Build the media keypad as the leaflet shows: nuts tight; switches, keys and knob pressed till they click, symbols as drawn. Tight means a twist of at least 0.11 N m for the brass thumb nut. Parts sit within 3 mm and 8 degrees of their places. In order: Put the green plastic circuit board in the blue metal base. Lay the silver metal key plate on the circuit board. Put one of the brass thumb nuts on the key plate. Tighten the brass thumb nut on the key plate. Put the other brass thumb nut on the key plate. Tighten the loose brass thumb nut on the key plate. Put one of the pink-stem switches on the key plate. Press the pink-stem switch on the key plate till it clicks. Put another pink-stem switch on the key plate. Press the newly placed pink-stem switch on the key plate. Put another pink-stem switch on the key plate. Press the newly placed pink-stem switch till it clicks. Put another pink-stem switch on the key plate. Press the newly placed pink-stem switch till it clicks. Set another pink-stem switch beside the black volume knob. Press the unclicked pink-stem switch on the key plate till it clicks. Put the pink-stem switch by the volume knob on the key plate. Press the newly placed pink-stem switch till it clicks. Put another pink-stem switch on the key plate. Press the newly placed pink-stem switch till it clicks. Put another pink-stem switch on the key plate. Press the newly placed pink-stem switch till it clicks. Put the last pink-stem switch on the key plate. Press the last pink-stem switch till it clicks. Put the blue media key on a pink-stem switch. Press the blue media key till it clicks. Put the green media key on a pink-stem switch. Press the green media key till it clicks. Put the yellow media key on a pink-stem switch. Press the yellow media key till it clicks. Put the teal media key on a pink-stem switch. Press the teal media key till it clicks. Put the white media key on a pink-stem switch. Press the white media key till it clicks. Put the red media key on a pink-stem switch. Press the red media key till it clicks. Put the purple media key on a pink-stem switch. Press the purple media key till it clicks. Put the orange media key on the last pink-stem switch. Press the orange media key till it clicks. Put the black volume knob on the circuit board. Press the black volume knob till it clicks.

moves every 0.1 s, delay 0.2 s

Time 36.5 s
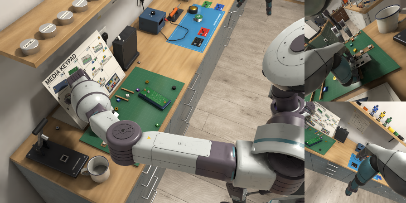C551 R625674537500600500414500552119t521486652i530630654m506630655e748655483 L448770439500600500410500544009t525460632i526417633m509445583e482694364

L499497501t500496499i501505500
L499491501t500495498i501506499
L500482500t500494498i500505499m500500499e498488497
L504475502501498500500t500494499i500505499m500500498e497484494
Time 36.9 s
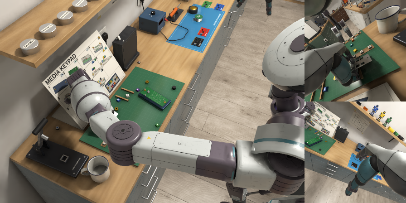C551 R625674537500600500414500552119t521486652i530630654m506630655e748655483 L448770439500600500410500544003t525457631i527422633m509445581e482693364

L510472507501494500500t500495499i500505499
L522477514500487500500t501495499i501505499
L534489523500479500500t501495499i501505499m500499499
L542499529500475500500i501505499e498503488
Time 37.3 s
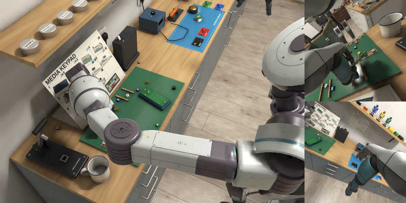C551 R625674537500600500414500552119t521486652i530630654m506630655e748655483 L450760440499600501408499540000t525451630i527427632m509445579e481688362

L545501530501473499500t500494499i501505499e497503488
L545500530501472499500t500493498i501506498e498504485
L545501529502472499500i501506498e497505486
L545501530502472499500t500492497i501507497e498504486
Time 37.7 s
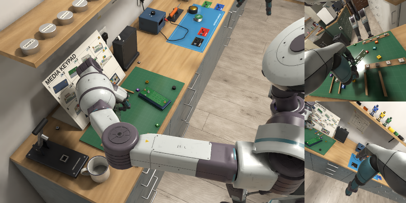C551 R624674537500600500414500552119t521486652i530630654m506630655e748655483 L467757452498600499400498507000t525451631i528429633m509444578e480688357

L545500530502472499500e498502488
L545500531502473499500i501508496e499499491
L546501531502473499500e499496494
L545500530502473500500e499492498
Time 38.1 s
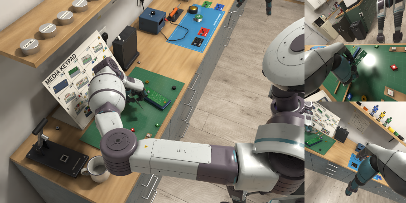C551 R625674537500600500414500552119t521486652i530630654m506630655e748655483 L486757464498600499406498466000t525450632i528429634m509443578e479688352

L543501528502474500500t501492496e500489503
L535501524502479500500e500488504
L524503516502486499500e500491503
L513505508502492499500
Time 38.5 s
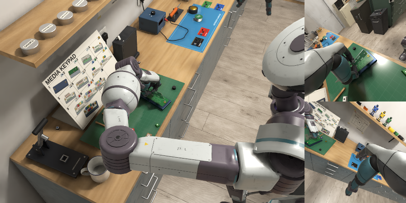C551 R625674537500600500414500552119t521486652i530630654m506630655e748655483 L505758477498600498427497432000t525450632i527429634m509443578e479684353

hold
hold
hold
hold
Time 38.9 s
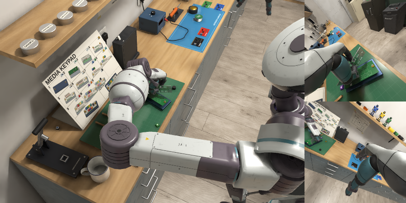C551 R625674537500600500414500551119t521486652i530630654m506630655e748655483 L512758482499600499437498422000t526450632i527430634m509443578e479681355

hold
hold
hold
L499501499501500497500
L496502497503501494500
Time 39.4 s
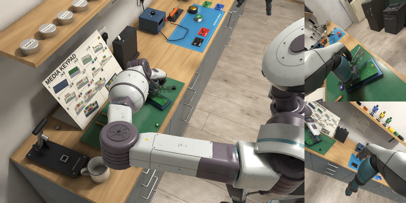C551 R625674537500600500414500552119t521486652i530630654m506630655e748655483 L512758482499600500437499422000t526450632i527430634m509443578e479682354

L492503493506502489500
L490504491507502485500
L492507492506501487500
L495507495504501492500
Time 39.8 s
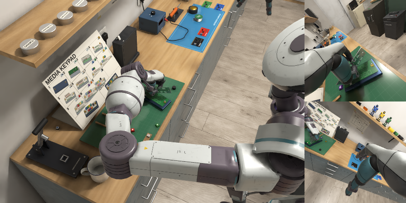C551 R625674537500600500414500552119t521486652i530630654m506630655e748655483 L510759480510599506436511424000t526450632i527430634m509443578e479689350

L498505499
hold
Lt498493497i501505498
Lt498492496i501506497
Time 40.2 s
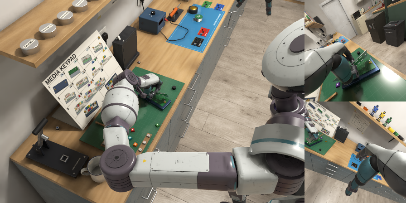C551 R625674537500600500414500552119t521486652i530630654m506630655e748655483 L508761478520597510437521425000t526450632i527430634m509443578e479699344

hold
hold
hold
Lt498495497i501504498
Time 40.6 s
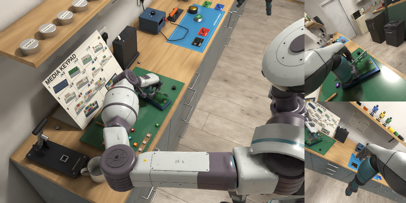C551 R625674537500600500414500552119t521486652i530630654m506630655e748655483 L508761478520598510437521425000t526450632i527430634m509443578e479699344

Lt498494497i501505498
L500500500t498493496i501506497
Lt498492496i501507497
L501500500503500500500
L502500500507500501500t498495497i501504498e501506489
L502500499510499502500
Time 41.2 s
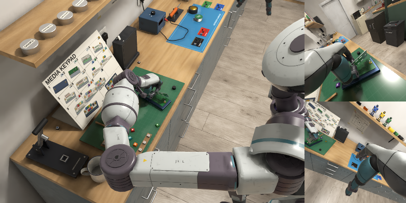C551 R625674537500600500414500552119t521486652i530630654m506630655e748655483 L508761478520598510437521425000t526450632i527430634m509443578e479699344

L502500498511499502500t498493497
L501504498508499501500t498494497
L500504500
L500505501t499493496i501505497
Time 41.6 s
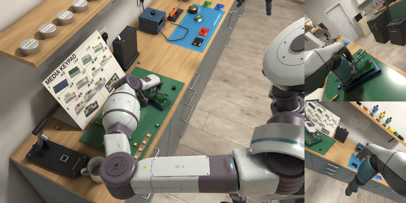C551 R625674537500600500414500552119t521486652i530630654m506630655e748655483 L509761478517596523437528428000t526450632i528430634m509443578e480703338

L501505501t499492495i501506497
L500506501t499491495
L500506500
L500507500
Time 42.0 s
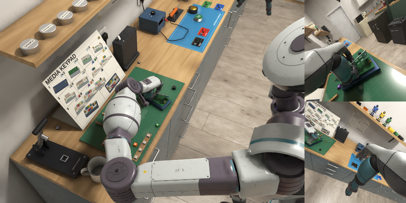C551 R625674537500600500414500552119t521486652i530630654m506630655e748655483 L509762478517595526438531428000t526450632i527430634m509443578e480706337

L499508501
hold
hold
hold
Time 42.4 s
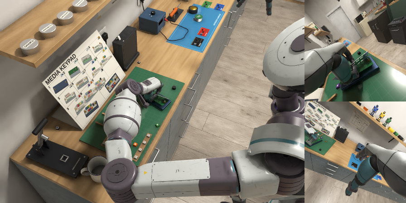C551 R625674536500600500414500552119t521486652i530630654m506630655e748655483 L509764478517595526438531428000t526450632i528431633m509443578e481707336

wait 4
L500502501e499496502
L500499501
L499496501
L499493501
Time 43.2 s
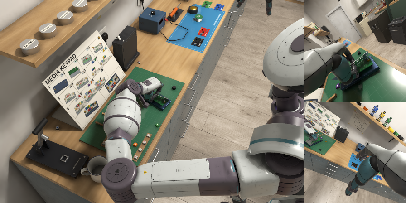C551 R625674537500600500414500552119t521486652i530630654m506630655e748655483 L509764478517595526438531428000t526450632i528431633m509443578e480707337

L500491500t498494497i501503500
L501491500
L500492500i500503500
L501492501
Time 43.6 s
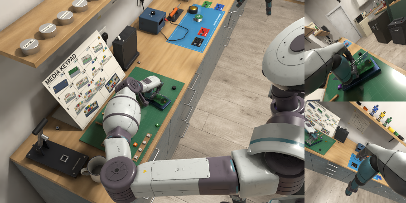C551 R625674537500600500414500552119t521486652i530630654m506630655e748655483 L509761479517595526438531428000t526450632i528431633m509443579e480705337

L504493504501499501500
L507495508502498502500
L508496510502498502500e498491505
L507497509502498502500e498491505
